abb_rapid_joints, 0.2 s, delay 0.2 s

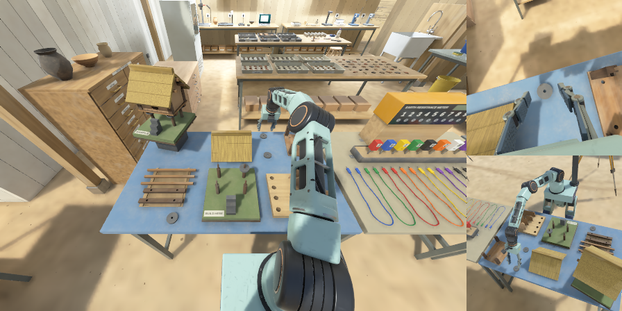R joints 16 68 29 45 -32 52 8, 804 -70 53, 34 -2 -94, -2 -100 1, 69. Torso joints 339. Base. Head 0 47. Camera 0 135 652, 69 0 -73, 0 -100 0
MoveAbsJ [16.2,68.0,29.0,45.3,-31.7,51.8,7.9], vmax, fine, tool0;
g_MoveTo 68.6;
Set_torso [339.5];
Set_base [0.0,0.0,0.0];
Set_head [0.0,46.7];

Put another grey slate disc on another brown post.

MoveAbsJ [16.2,70.5,28.8,44.8,-31.9,48.8,6.7], vmax, fine, tool0;
Set_base [0.0,0.1,0.0];
